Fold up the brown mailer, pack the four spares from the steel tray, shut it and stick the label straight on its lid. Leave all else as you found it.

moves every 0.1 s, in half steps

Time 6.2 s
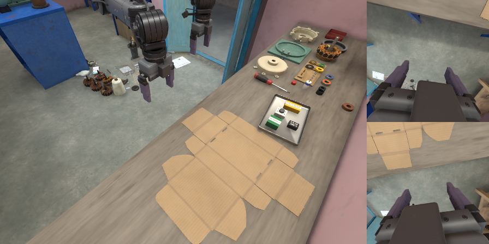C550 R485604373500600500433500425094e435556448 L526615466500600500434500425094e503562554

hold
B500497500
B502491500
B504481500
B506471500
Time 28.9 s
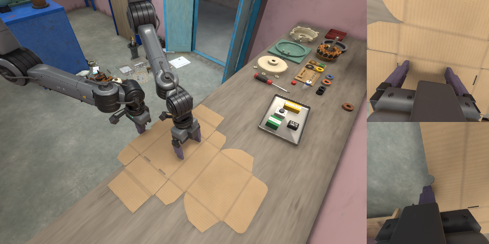C550 R463656369500600500577501436000e379582376 L514654347519597484435500424094e467567432

R501498499
R501492499
R502486496 L488526508
R503478494497500497500
R504474493493500493500 L490526507
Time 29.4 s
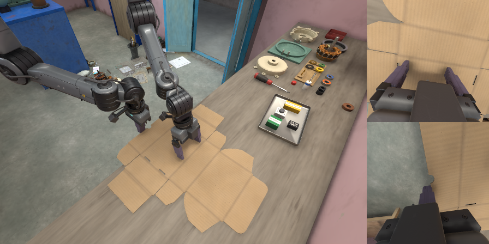C550 R464653369500600499577499436000e379583377 L514654347519597484435500424094e467567432

R507470490486500483500
R512468489478500474500 L491526505
R514468486471500467500e441484404
R516470485470500463500e450468384
R516476479473508460500e472458386 L493526507
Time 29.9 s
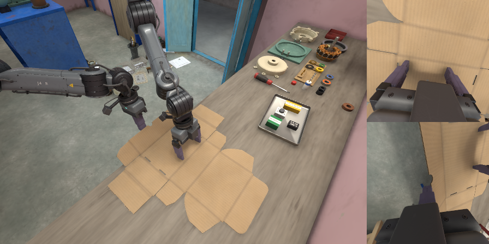C550 R467646366526594477571465439000e367579359 L514654347518597485435500424094e467566431

R519480471480522459500
R516484465492536460500
R515488464508544465500
R512490469519548468500
R511490473525550468500
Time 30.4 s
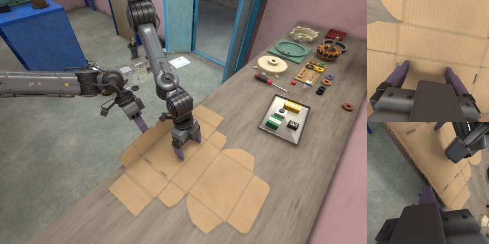C550 R471642359545583467530451418000e365573346 L514654346519597484436500423094e467566430

R513488471526552467500
R515490469526550467500
R518494466526548467500
R518500464526548467500
R519506462528548465500
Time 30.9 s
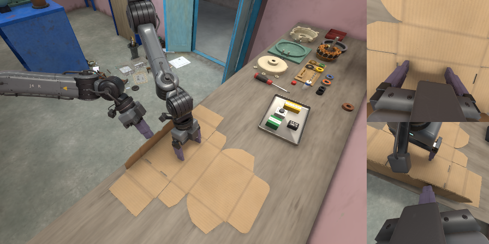C550 R477641351554577466478473406000e361578354 L514654346519597484436500423094e467566430

R519512465528548465500
R518518464529548467500
R516526462532546470500
R495510477530536482500
R463478505525522503500e471502511
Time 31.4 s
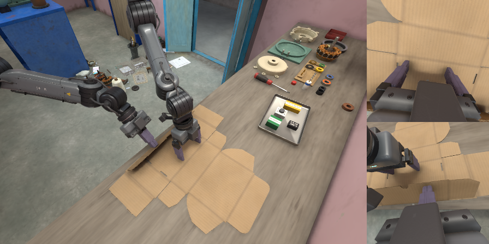C550 R480643345558573465442507419000e361582366 L514654346519597485436500423094e467566430

R439456514526510519500
R426450507528506526500
R417464499525504529500
R411486494521502527500
R407506487518500524500
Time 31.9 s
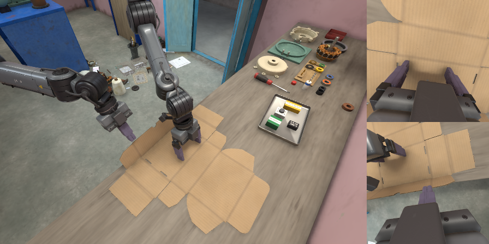C550 R459634344538591480436510424000e351583375 L514654346519597485436500423094e467566430

R406516485516498523500
R427516490511498517500
R465508498505500509500
R489504500
hold
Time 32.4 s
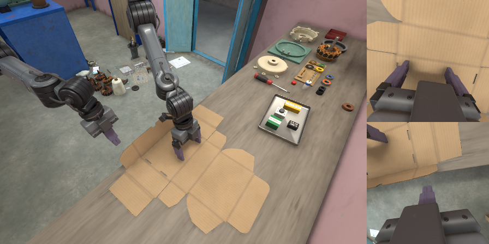C550 R448637342529595487436509424000e352584389 L514654346519597485436500423094e467566430

hold
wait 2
R496502504
hold
hold
R499504501
